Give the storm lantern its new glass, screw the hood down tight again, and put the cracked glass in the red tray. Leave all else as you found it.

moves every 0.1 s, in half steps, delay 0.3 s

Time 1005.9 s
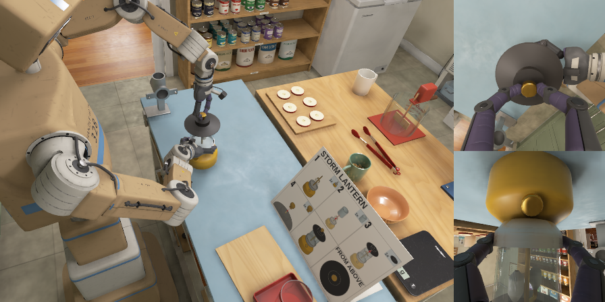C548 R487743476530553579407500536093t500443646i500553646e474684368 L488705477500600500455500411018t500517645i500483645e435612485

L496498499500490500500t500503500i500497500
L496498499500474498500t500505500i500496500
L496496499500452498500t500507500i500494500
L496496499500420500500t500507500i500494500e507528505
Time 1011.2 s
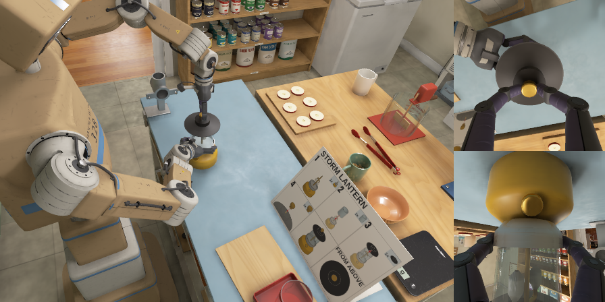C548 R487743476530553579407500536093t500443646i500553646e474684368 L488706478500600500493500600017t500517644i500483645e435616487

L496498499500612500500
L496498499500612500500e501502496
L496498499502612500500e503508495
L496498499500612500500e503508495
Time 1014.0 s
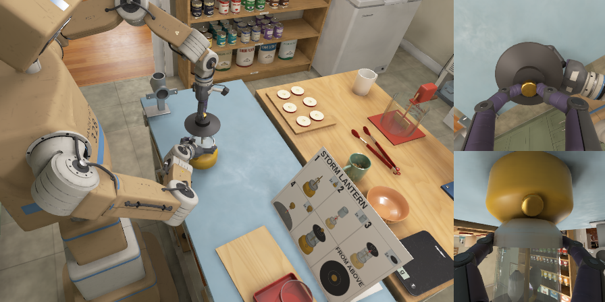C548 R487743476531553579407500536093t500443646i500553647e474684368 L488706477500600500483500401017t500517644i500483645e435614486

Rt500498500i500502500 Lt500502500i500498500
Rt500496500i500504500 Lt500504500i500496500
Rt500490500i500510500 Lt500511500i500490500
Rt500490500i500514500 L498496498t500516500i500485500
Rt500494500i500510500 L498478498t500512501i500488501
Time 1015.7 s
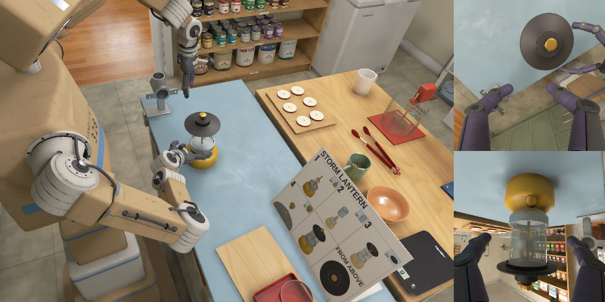C548 R480729456531553579407500536118t500432646i500567647e482681348 L473687493501600500484500401050t500534646i500467647e420597504

R483470458
R490484477
R494492491
hold
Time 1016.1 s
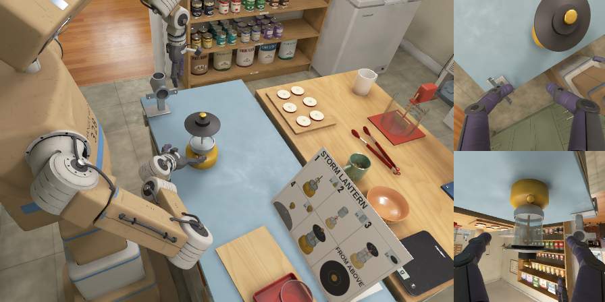C548 R475721443530553579407500536118t500432646i500567647e484678337 L464686503500600500484500401050t500534646i500467647e412595512

hold
hold
hold
hold
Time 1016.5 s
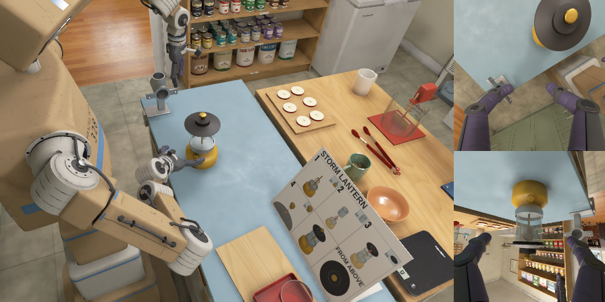C548 R474719440531553579407500536118t500432646i500567647e484678335 L464686503500600500484500401050t500534646i500467647e412595512

L500496498
hold
hold
hold
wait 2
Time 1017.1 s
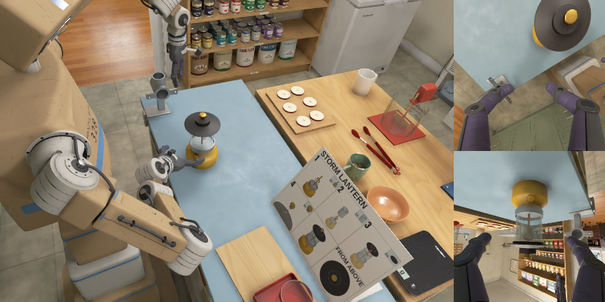C548 R474719441531553579407500536118t500432646i500567647e484678335 L465686503500600500484500401050t500534646i500467647e412595512

hold
hold
hold
hold
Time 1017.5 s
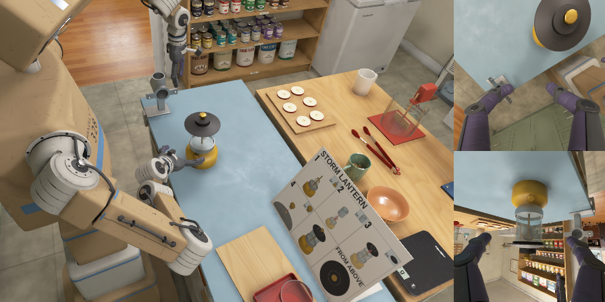C548 R474719441531553579407500536118t500432646i500567647e484678335 L464686503500600500484500401050t500534646i500467647e412595512

hold
hold
hold
hold
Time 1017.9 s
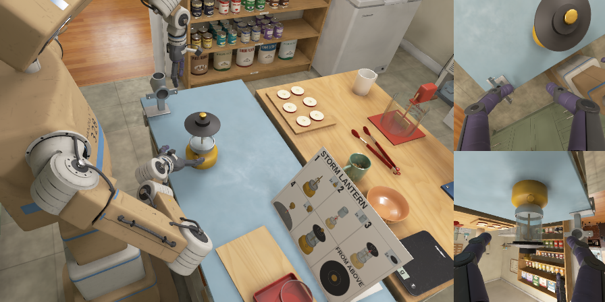C548 R474719441531553579407500536118t500432646i500567647e484678335 L464686503500600500484500401050t500534646i500467647e412595512

done
